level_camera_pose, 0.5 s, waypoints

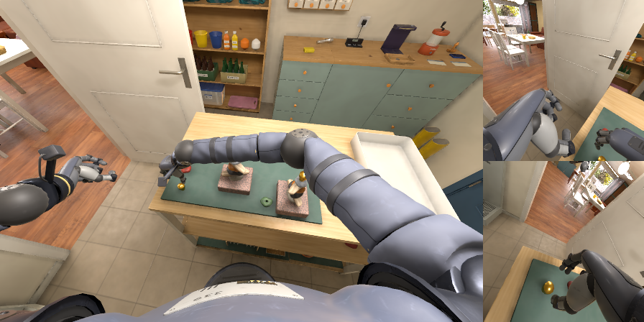R -256 582 352, 0 100 0, -90 0 43, 50, tips 15 14 124, 24 79 125, 6 80 125, -10 40 66, -21 40 59. L -395 435 296, 41 76 50, 77 0 -64, 24, tips 16 -20 106, 17 -74 108, 6 -43 74, -10 -40 66, -21 -39 60. Base. Head -5 53. Camera 684, 0 80 60, 100 0 0
R436645338500600500410500543050t500500500i500500500m500500500r500500500l500500500 L401609324541576550577500436024t500500500i500500500m500500500r500500500l500500500 B500500500 E500500

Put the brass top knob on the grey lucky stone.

R436658338500600500410500543042t500505500i500495500m500495500 Lt500500501
